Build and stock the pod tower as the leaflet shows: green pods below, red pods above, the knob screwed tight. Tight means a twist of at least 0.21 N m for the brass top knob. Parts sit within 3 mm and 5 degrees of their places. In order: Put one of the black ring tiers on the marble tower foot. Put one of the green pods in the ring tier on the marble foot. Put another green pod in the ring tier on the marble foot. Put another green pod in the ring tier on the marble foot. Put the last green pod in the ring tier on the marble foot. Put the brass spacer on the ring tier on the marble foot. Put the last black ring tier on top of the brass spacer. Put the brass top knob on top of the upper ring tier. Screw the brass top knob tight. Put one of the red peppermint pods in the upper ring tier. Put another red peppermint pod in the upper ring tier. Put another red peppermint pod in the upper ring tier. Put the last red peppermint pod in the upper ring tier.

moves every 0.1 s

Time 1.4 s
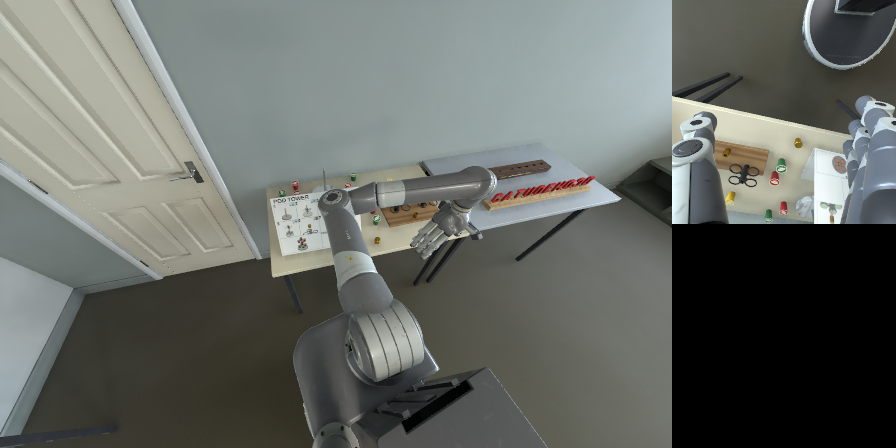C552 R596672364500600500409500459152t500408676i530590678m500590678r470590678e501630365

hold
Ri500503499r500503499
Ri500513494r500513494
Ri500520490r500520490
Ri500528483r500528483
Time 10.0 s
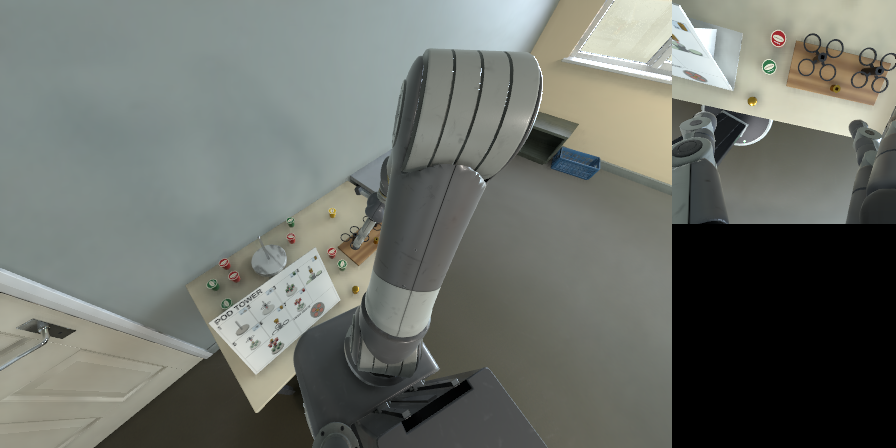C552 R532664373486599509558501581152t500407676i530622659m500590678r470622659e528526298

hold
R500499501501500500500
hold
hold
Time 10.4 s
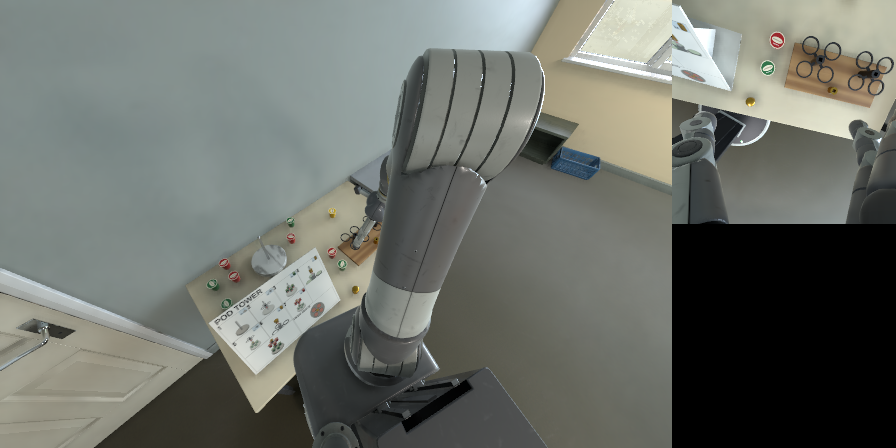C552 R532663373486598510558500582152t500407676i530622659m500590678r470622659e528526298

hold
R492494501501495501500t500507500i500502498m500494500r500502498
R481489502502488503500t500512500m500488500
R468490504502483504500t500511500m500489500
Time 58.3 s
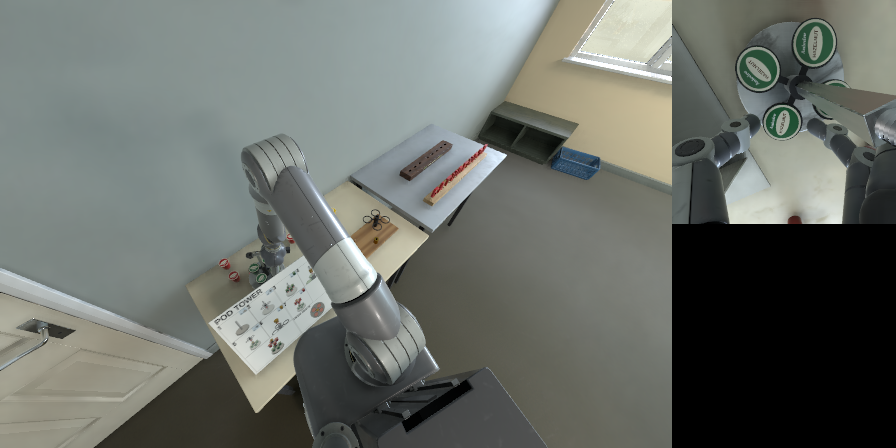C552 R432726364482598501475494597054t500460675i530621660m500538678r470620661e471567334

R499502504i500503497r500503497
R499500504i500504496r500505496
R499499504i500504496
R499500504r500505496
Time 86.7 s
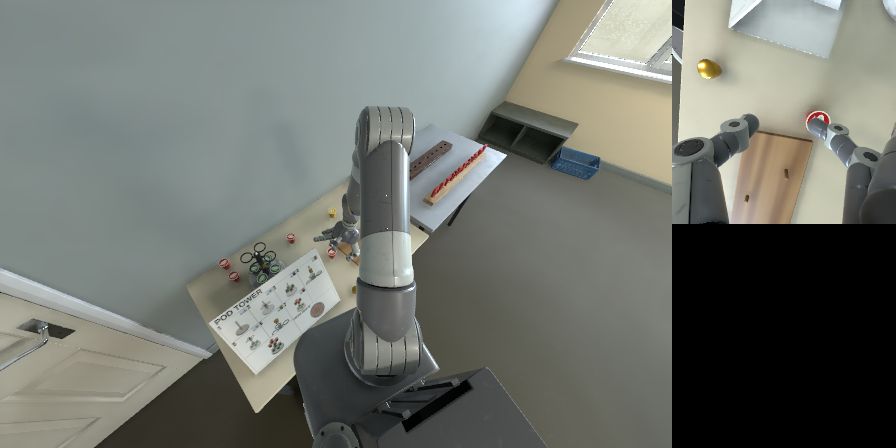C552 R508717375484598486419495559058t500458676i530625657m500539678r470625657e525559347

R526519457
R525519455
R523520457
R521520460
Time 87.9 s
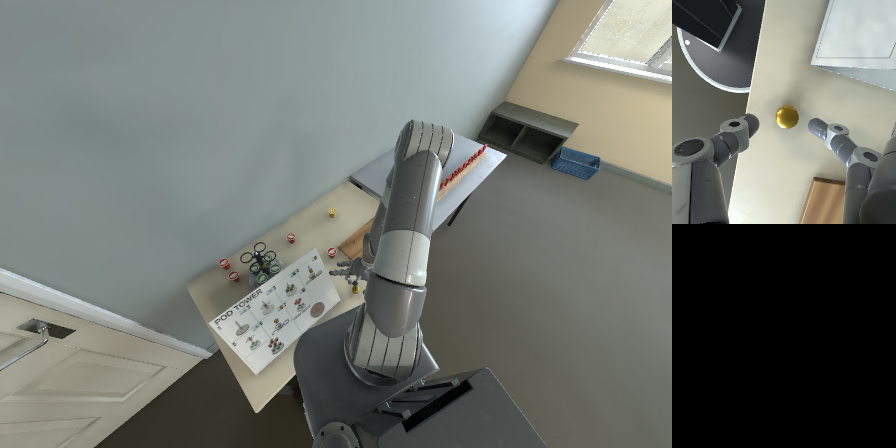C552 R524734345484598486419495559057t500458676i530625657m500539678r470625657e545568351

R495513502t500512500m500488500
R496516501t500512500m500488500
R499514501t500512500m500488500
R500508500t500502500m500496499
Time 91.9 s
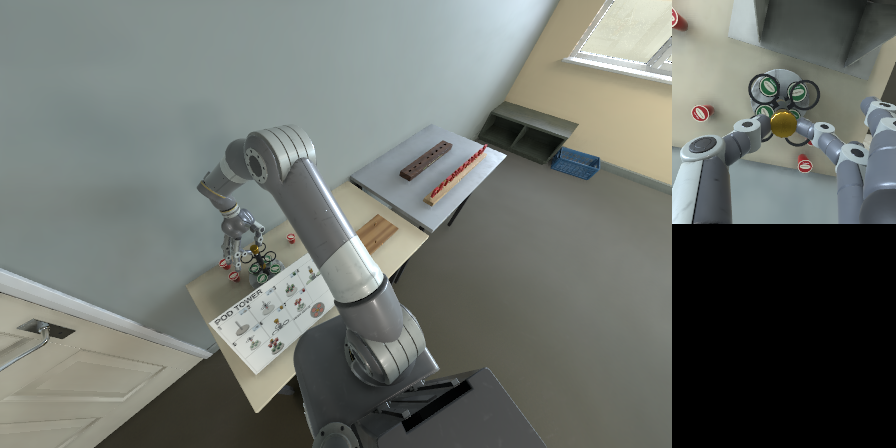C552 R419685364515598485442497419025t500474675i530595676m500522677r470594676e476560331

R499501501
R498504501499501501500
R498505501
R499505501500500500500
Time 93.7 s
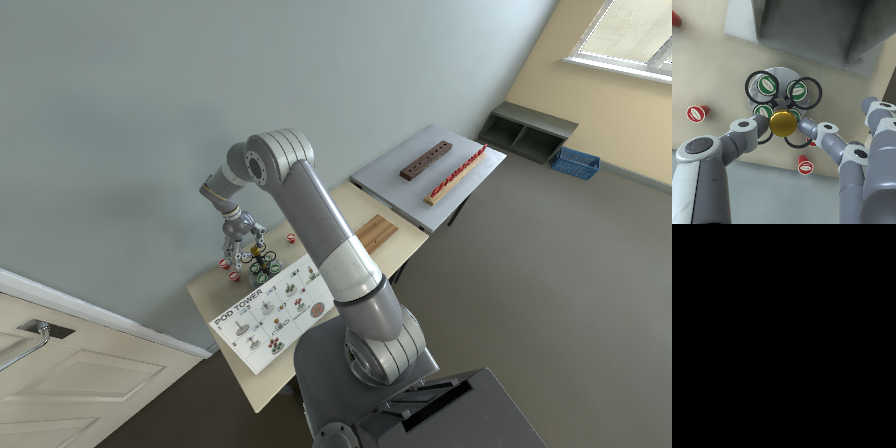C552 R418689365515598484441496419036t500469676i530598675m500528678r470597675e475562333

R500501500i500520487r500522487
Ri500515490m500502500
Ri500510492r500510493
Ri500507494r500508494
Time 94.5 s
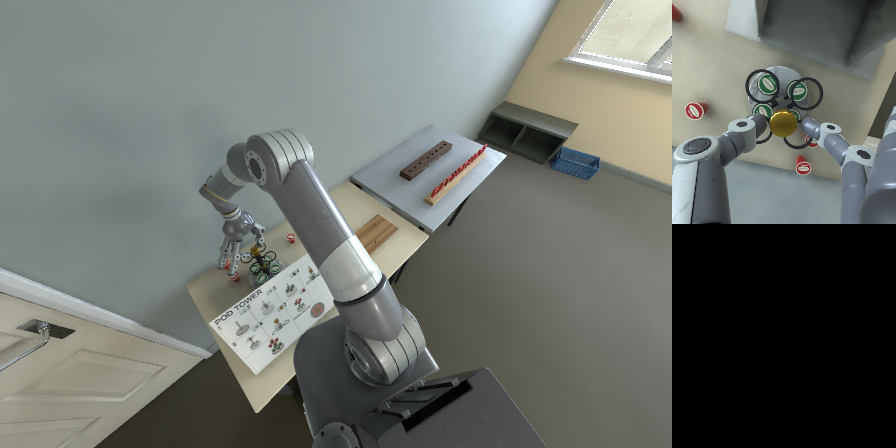C552 R418689364514598486447495415038t500468676i530622660m500529678r470624658e475562332

R503498498505467507500t500504499i500502498m500495499r500500501
R503499498505459509500t500500501i500502498m500501501r500501499
R504499499504455510500t500499500
R504499500502457510500
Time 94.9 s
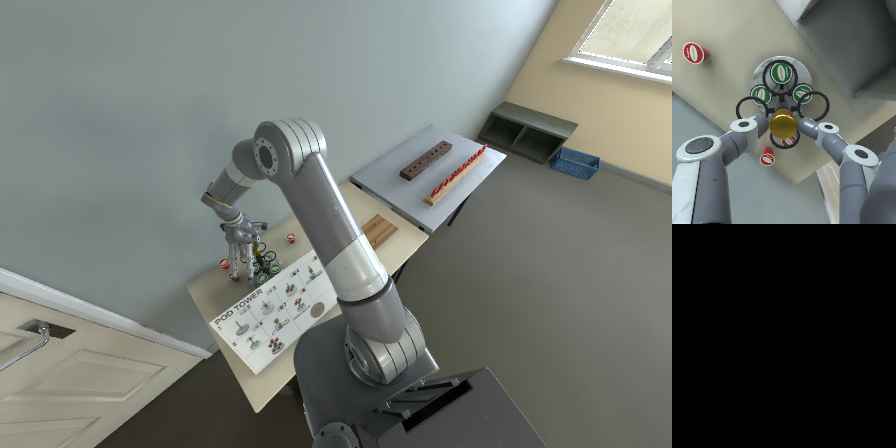C552 R419689364506600499504498400035t500469676i530624657m500528678r470624657e482556332

R503499500500474507500e516493502
R501499500500492503500
hold
hold
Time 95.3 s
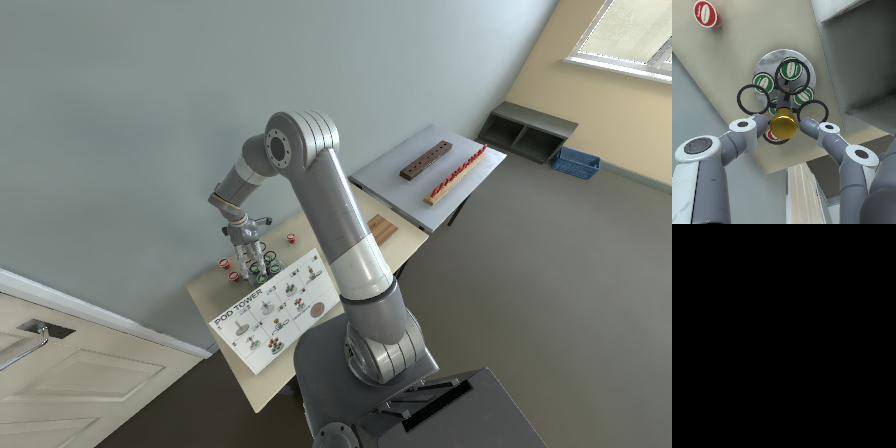C552 R419688364500600500527500404037t500469676i530625657m500529678r470625656e486554332

Rt500504500m500495500
R501500500500501500500
R500500500500502500500t500504500m500495500
R499500500500504500500t500504500m500497500
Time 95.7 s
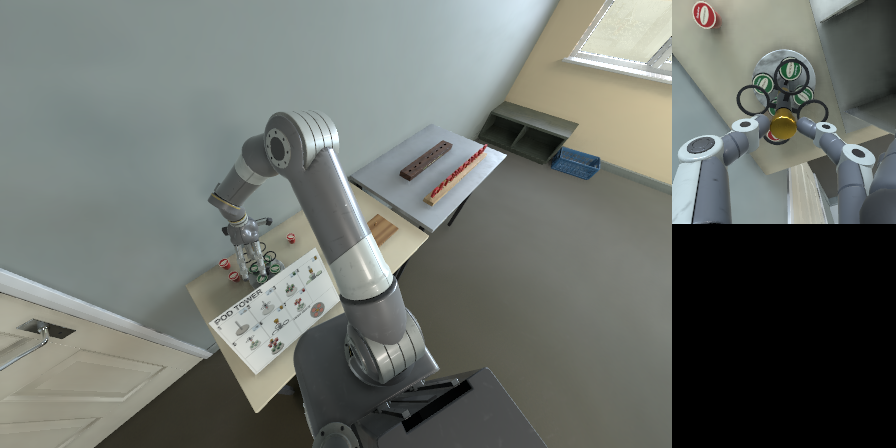C552 R419688364500600500526500403030t500472676i530625657m500525678r470625656e486554332

R500500500500508500500t500502499i500499501m500495498r500499501
R500500500500515500500t500505498i500493506m500489496r500495505
R500500500500530500500t500508497m500485494r500493506
R500500500500545500500i500492506m500486495r500493506
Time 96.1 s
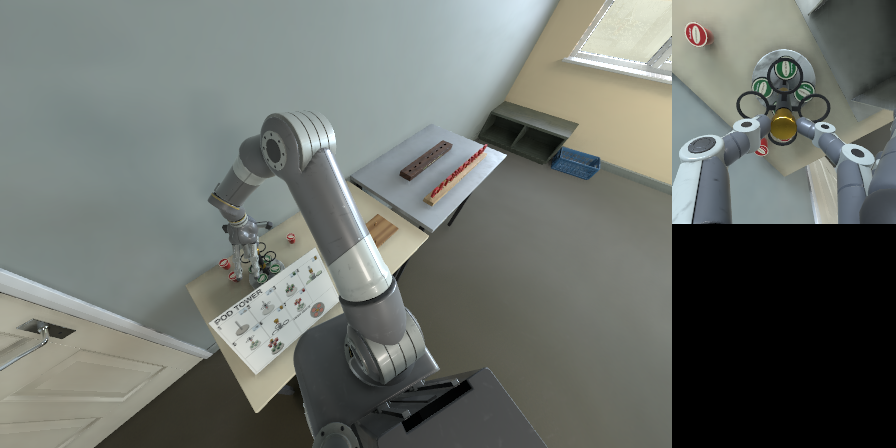C552 R419689364500600500499500400026t500473675i530620661m500523678r470621660e484553330

R500499501500552500500t500508498i500492506m500486496r500492506
R500499501500553500500i500492506r500492506
R500499501500553500500i500492505r500492506
R500500501500552500500i500492505m500485495r500492505
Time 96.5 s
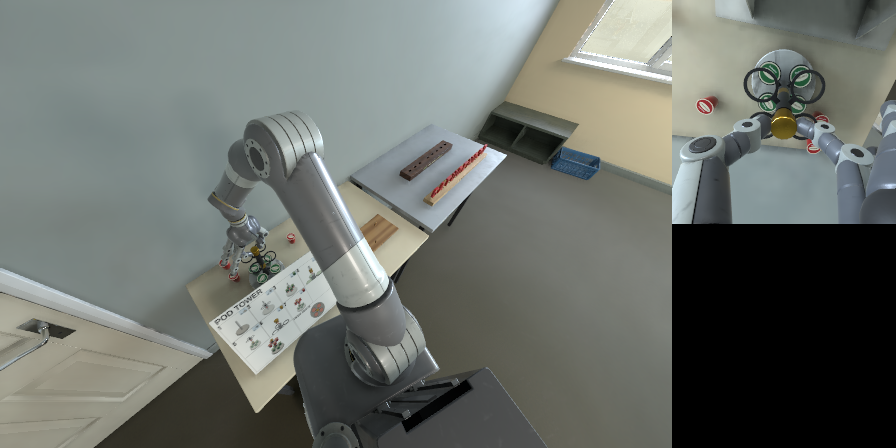C552 R419689364500600500426500432026t500474675i530610668m500523678r470612667e479552325

R500500501500552500500i500492505r500492505
R500500501500552500500i500492505r500493504
R500500501500553500500i500492504r500493504
R500500501500553499500
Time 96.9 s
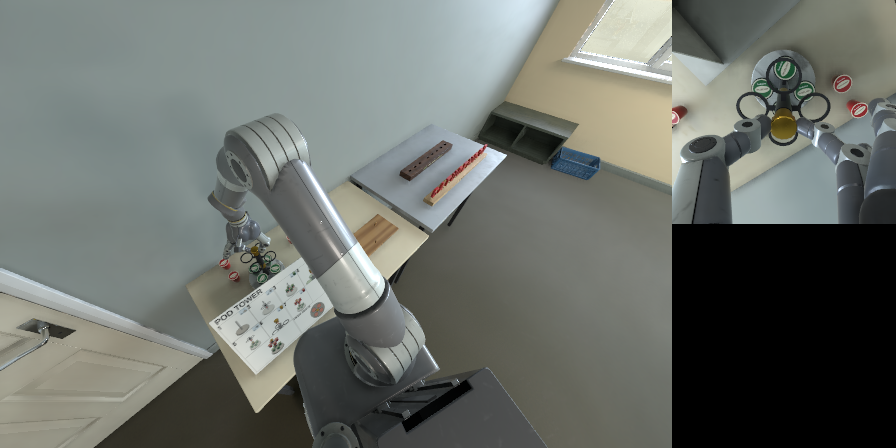C552 R419689364500600499400500507026t500474675i530601674m500523678r470603673e474551319

R501500502500552499500i500496502m500486495r500495502
R501500501501552500500i500496502
R502500501501552500500r500496501
R502500501500553500500r500496501
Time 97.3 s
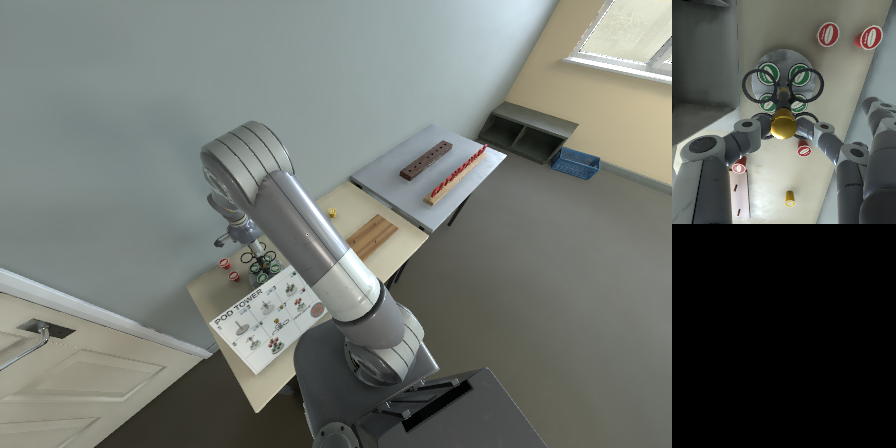C552 R419689364500600500436500577026t500474675i530595676m500523678r470597675e468551313

R502500501500553500500
R502500501500552500500e484504482
R502500500500552500500
R502500500500553499500
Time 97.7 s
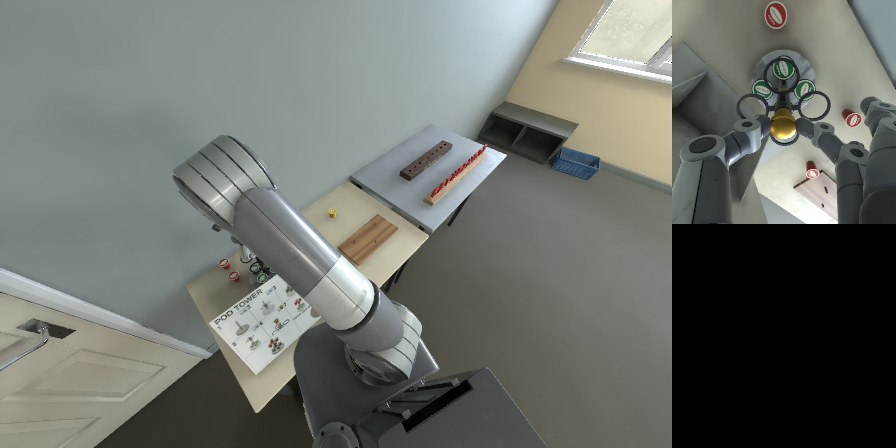C552 R419689364500600500513500599026t500473675i530595677m500523678r470594676e462553305

R502500500500553499500
R502500500500552500500
R502500499500552500500
R501500499500553500500
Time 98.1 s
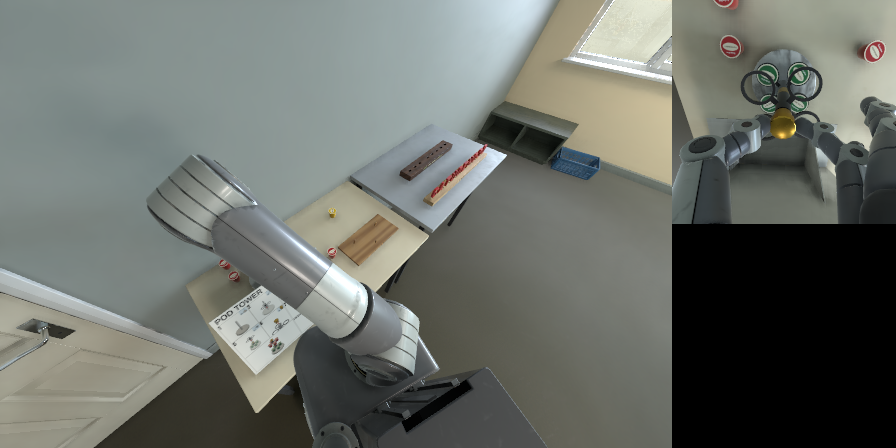C552 R419689364500600499581501558026t500473676i530595677m500522678r470594676e455556298

R501500499500553499500
R501500499500552499500
R501500499501552499500
R500500499501549500500
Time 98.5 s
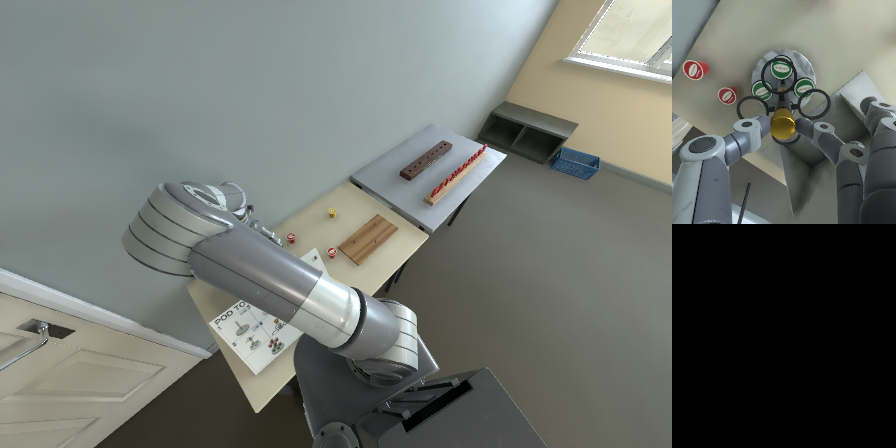C552 R419689364500600500598500481026t500473675i530595677m500522678r470594676e449561290

R500500499500530500500
hold
R500500500
hold
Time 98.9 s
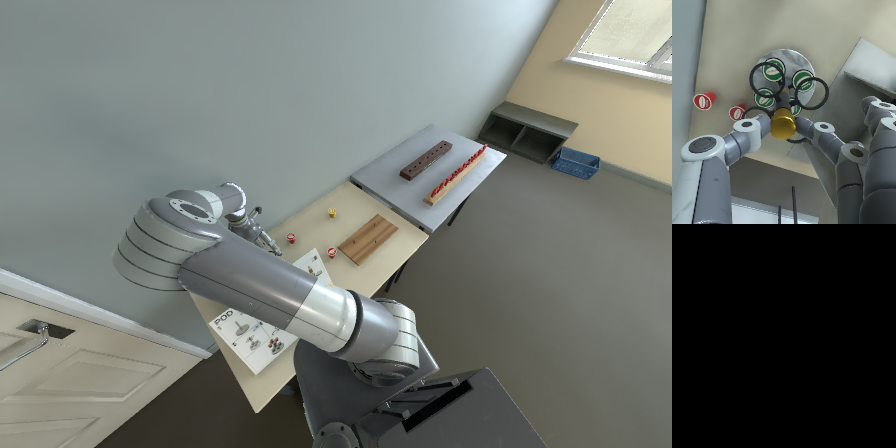C552 R419689364500600500590500456026t500473675i530595677m500522678r470594676e446563288

R500500500500500500500t500507498m500490497
R500500500500500500500t500502499m500497499
R500500500500498500500t500499500m500501500
R500500500500495500500t500498500m500502500
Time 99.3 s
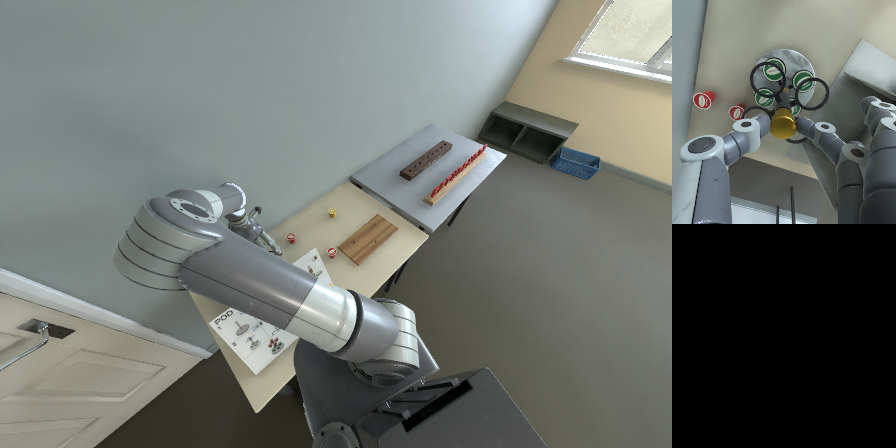C552 R419689364500600500591500458028t500472675i530595677m500524678r470594676e446563288

R500500500500491500500t500497500m500503500
R501500500500480500500t500497500
R501500500500468500500i500504498m500503500r500504498
R501500501500456500500t500499500i500516491r500516492
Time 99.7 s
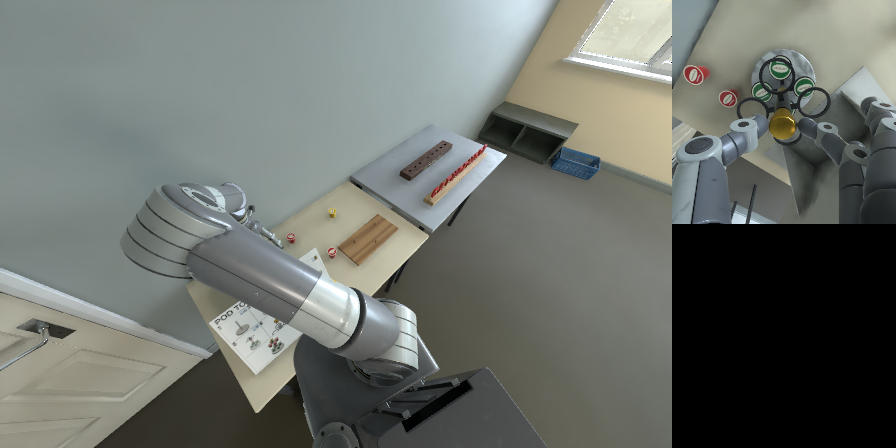C552 R420689364500600500600500495034t500469676i530597676m500527678r470596675e449560291

R500499501500448500500i500520488m500502500r500518490
R500499501500446500500i500516490r500521487
R500499500500446500500i500514490r500516489
R500500500500446500500i500511492r500511492
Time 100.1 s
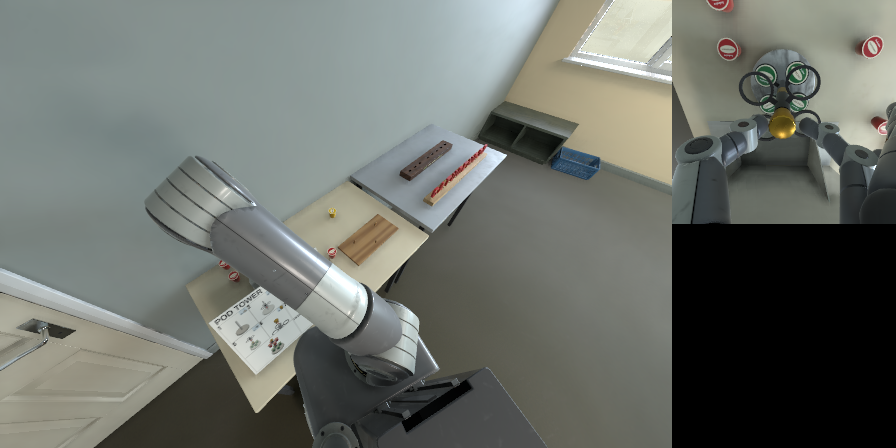C552 R419689364500600500570500571036t500469676i530618662m500528678r470621660e456555299

R500500500499446500500i500508494
R500500500499446500500i500504497r500503498
R500500500500446500500
R500500500500446500500
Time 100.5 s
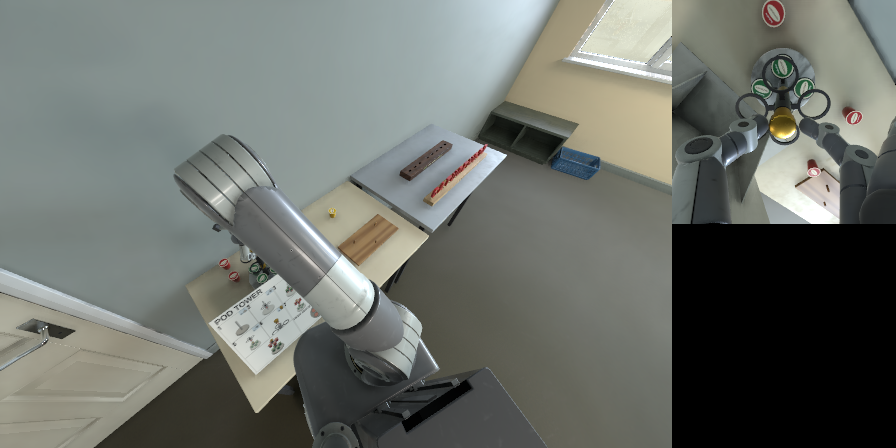C552 R419689364500600500494500600036t500469676i530623658m500529678r470624658e463552306

R500499500499445500500i500501499
R500499501499445500500i500502498r500502498
R500500500500446500500e512498513
R500500499500446500500
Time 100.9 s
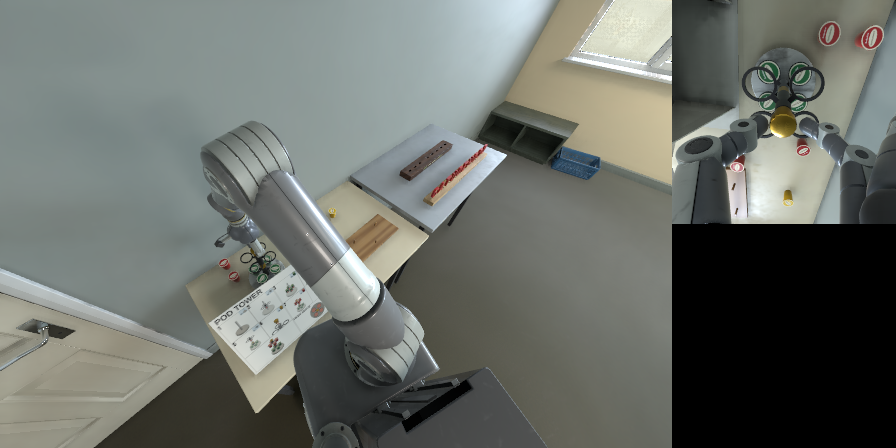C552 R419689364500600500421500561036t500469676i530623659m500529678r470623659e469551313

R500500499500446500500
R500500501499446500500
R501500501499446500500
R500500500500446500500
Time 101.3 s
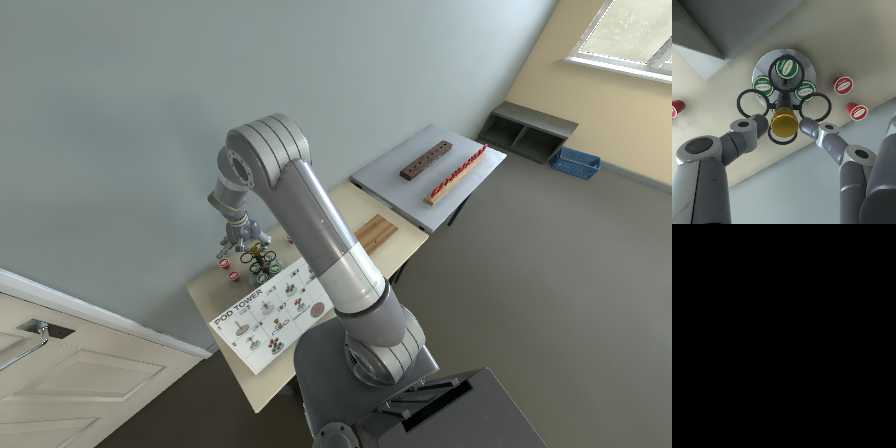C552 R419689364500600500402500481036t500469676i530623659m500529678r470623659e475551320

R500500499500445500500
R500500499500446500500
R501500500500446500500
R501500500499446500500e511503512
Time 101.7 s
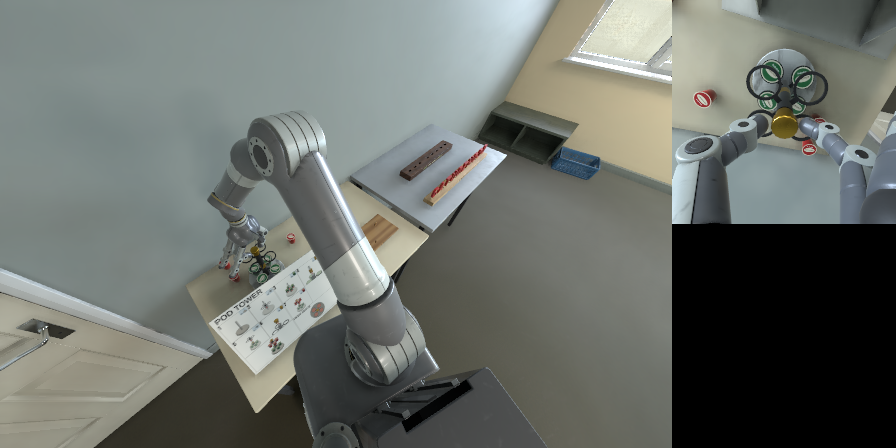C552 R419689364500600500449500414036t500469676i530623659m500529678r470623659e481552326

R500500500499446500500
R500500500500446500500
R501500500500450500500
R501500500500469500500
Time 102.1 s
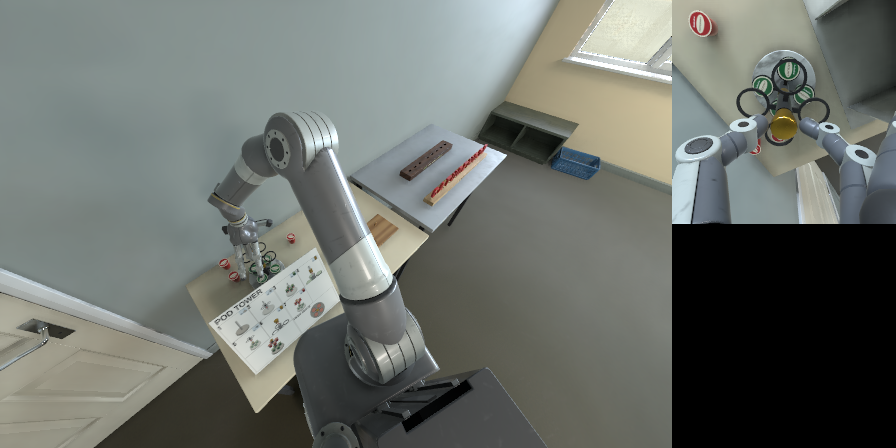C552 R419689364501600500524500403036t500469676i530623659m500529678r470623659e485554332

R500500500500490501500
hold
hold
Rt500504500i500502498m500496500r500502498
R500500500500501500500m500495500
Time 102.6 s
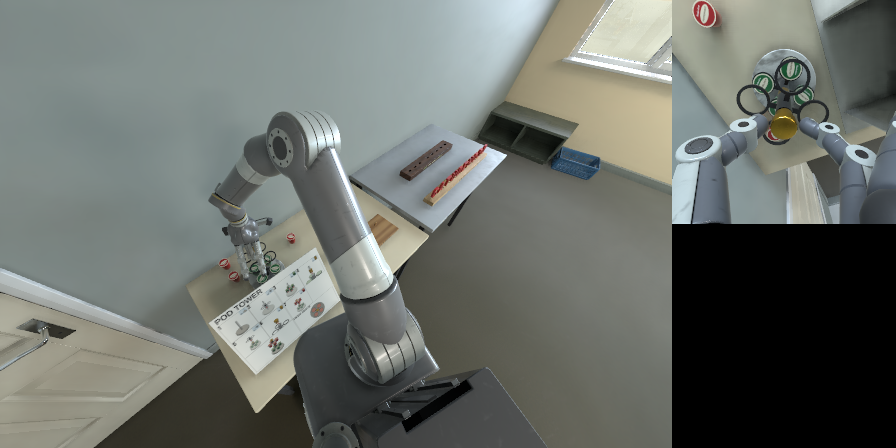C552 R419689364500600500527500404035t500470676i530623659m500528678r470623659e486554333

R500500500500502500500t500504500m500495500
R500500500500504500500t500501500m500498499
R500500500500508500500t500503499i500501499m500493498r500501499
R500500500500515500500t500507498i500497502m500488496r500497503
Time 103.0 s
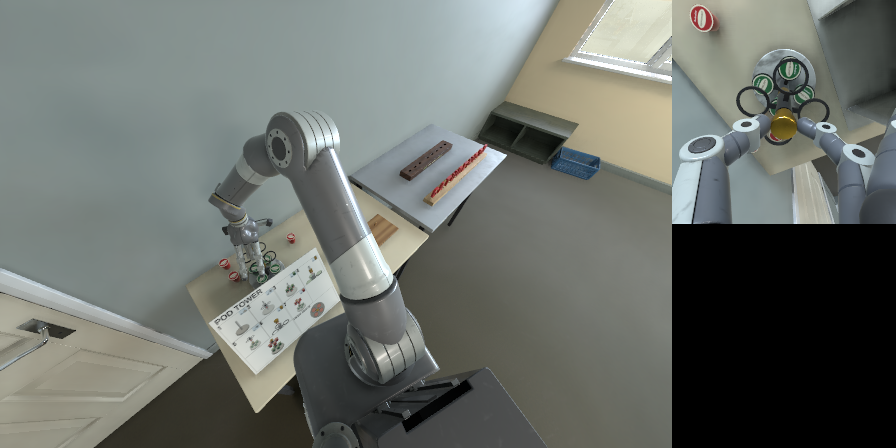C552 R419689364500600500520500402029t500473676i530622660m500525678r470622660e486554332

R500500500500530500500t500509497i500493505m500486495r500493506
R499500501500545500500i500492506r500491507
R499499501500552499500t500509498i500495504m500486496r500491506
R499499501500553500500t500508498i500498501r500493505
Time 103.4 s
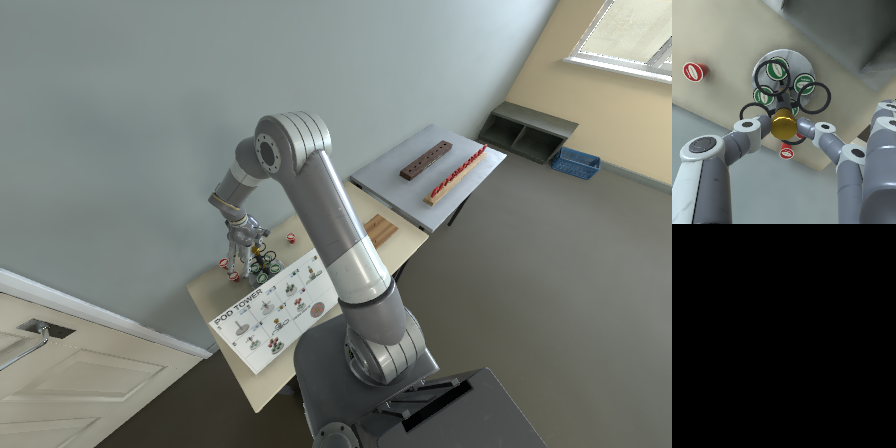C552 R419689364500600500460500408026t500474675i530609670m500523678r470612667e482553328

R500499501500553500500r500493504
R500500501500553500500r500492505
R499500502500553500500
R500500502500552500500i500504497r500494503
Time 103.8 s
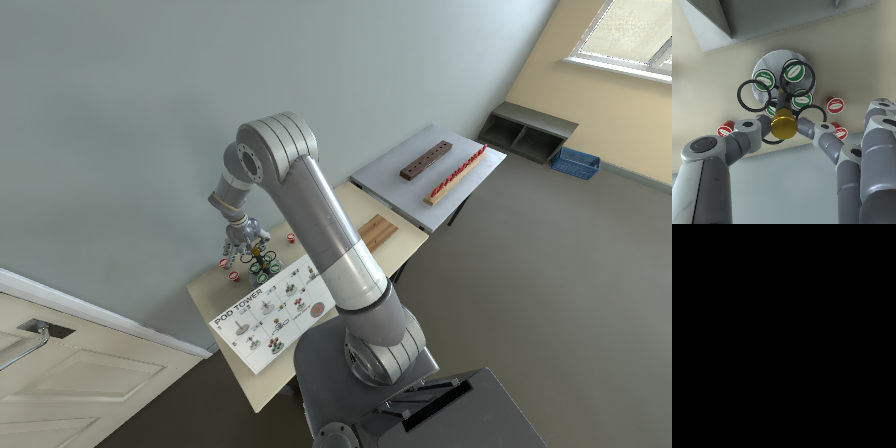C552 R419689364500600499406500467026t500474675i530603673m500523678r470604672e477551323

R500500502501552500500
R500500502501553499500e484499482
R501500502500553499500r500496502
R501500502500553500500
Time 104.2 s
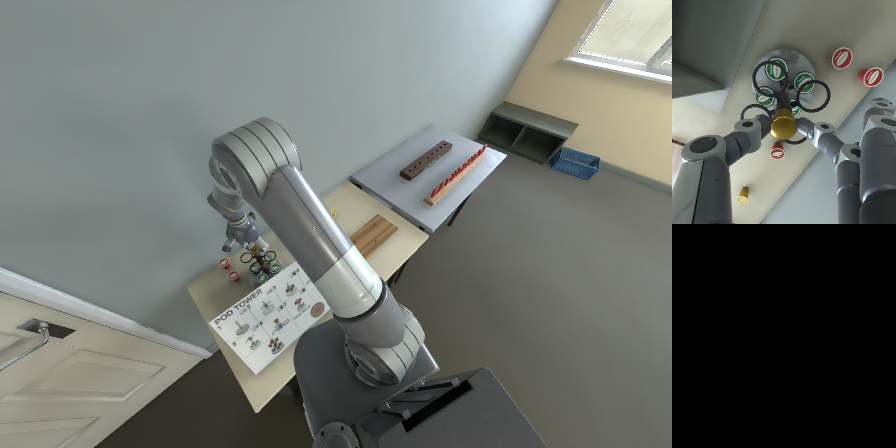C552 R419689364500600500411501546026t500474676i530602674m500523678r470599674e471551316

R501500502500553500500
R502500502500553500500t500508498m500488496r500498501
R502500502500553500500
R502500501500552500500i500506496m500489496
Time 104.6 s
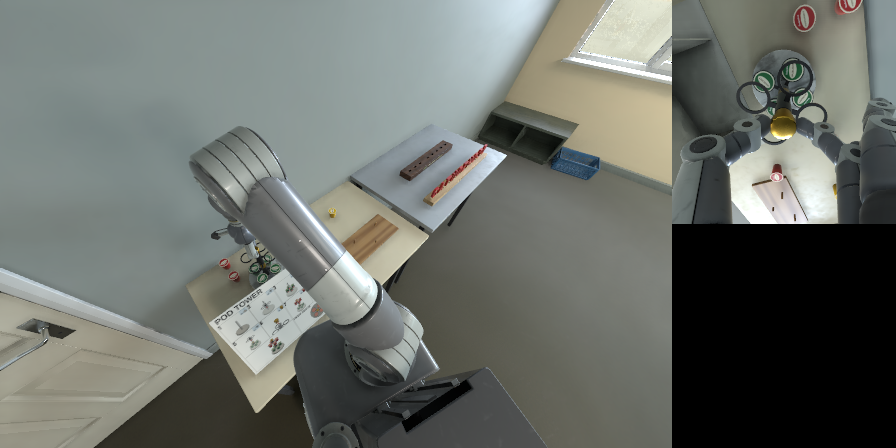C552 R419689364500600499473501596026t500473676i530602674m500523678r470596676e466552310

R502500501500552499500t500508497r500499500
R502500501500553499500t500507498m500490497e483506481
R502500500501553499500r500499500
R502500500501553500500
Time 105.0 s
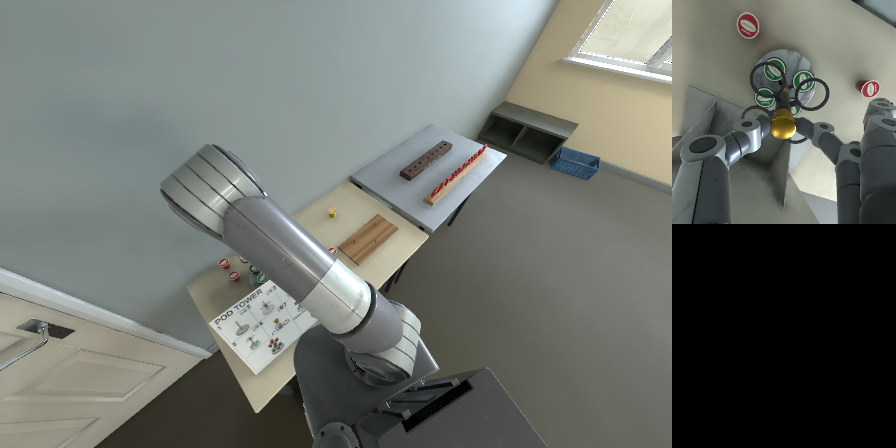C552 R419689364500600500552500585026t500473676i530603674m500523678r470595676e459554302

R502500500500553500500
R502500500500553500500
R501501500500552499500
R501500499500552499500m500492497
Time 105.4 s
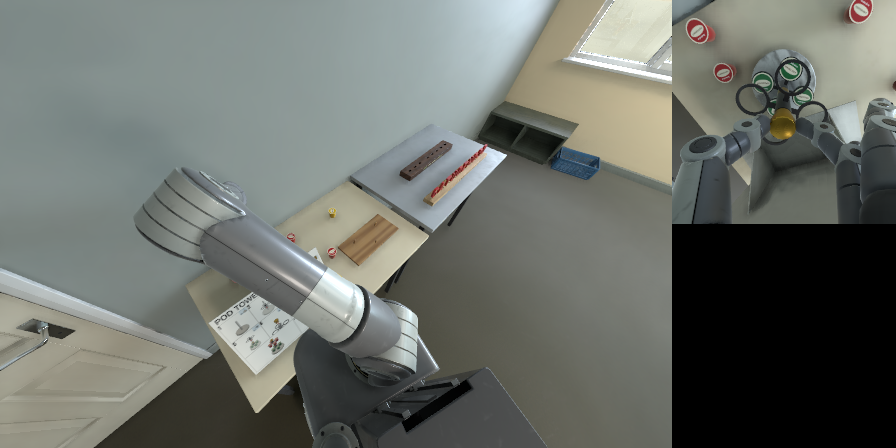C552 R419689364500600499598500521026t500473676i530603674m500522678r470595676e452558295

R501500499500553500500t500507498
R500501500501549500500
R500500500501530499500
R500500500500510500500m500491497
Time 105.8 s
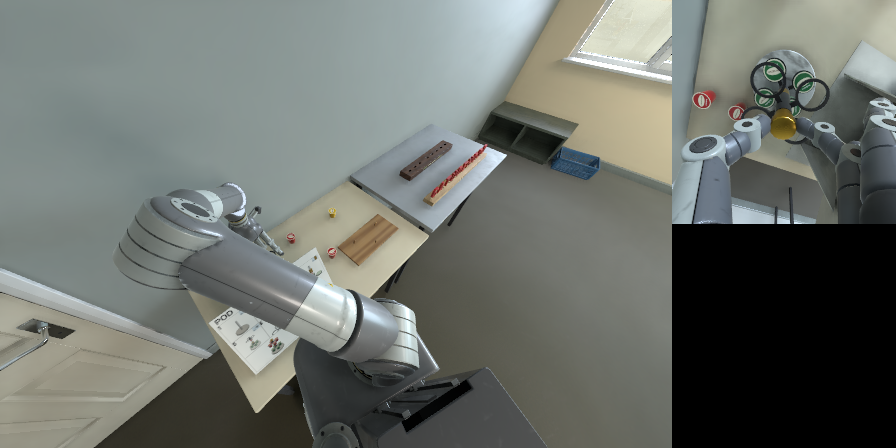C552 R419689364500600500590500455026t500473676i530603674m500523678r470595676e446563288

Rt500508498m500490497
Rm500489496
Rt500506498i500504497m500492497
Rt500502499i500502499m500497499
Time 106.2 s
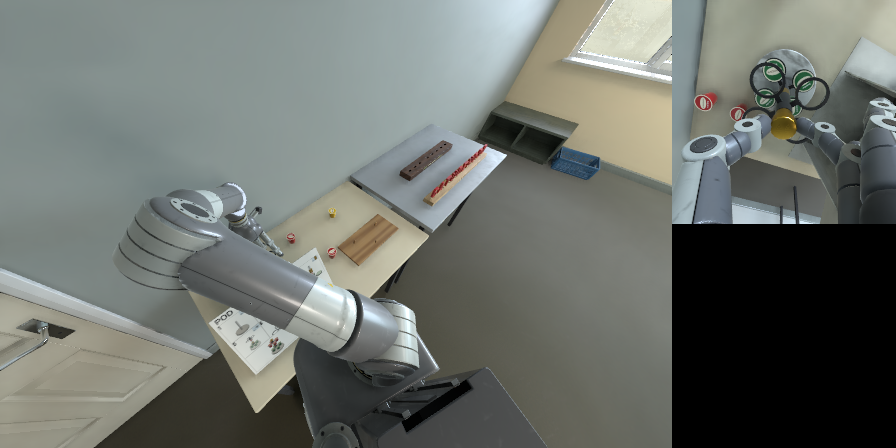C552 R419689364500600500589500455026t500474676i530602674m500523678r470595676e446563288

R501500500500498500500t500499500i500501500m500501500
R501500500500495500500t500497500m500502500
R500500500500491500500t500497500m500503500
R500500500500480500500t500497500i500499500m500503500
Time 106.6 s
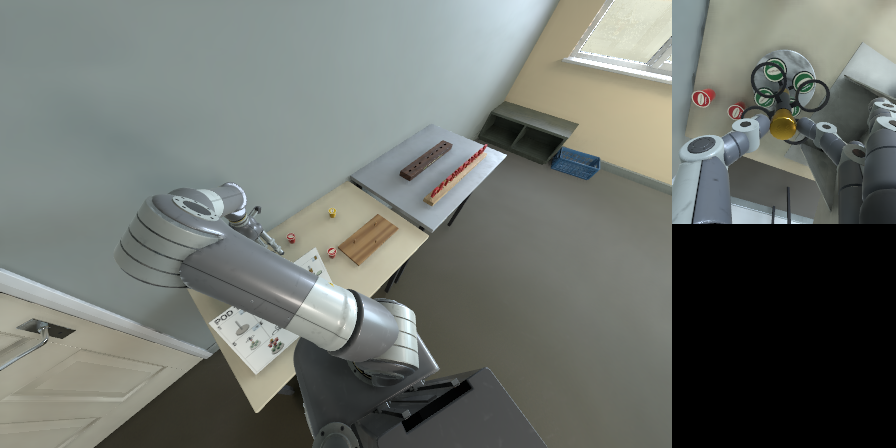C552 R419689364500600500592500462031t500471676i530603673m500526678r470595676e447562289

R500500500500467500500i500504498m500503500r500505497
R501500501500456500500i500513491r500516491
R500499500500449500500i500515490r500520488
R500499500500446500500i500512491r500519488
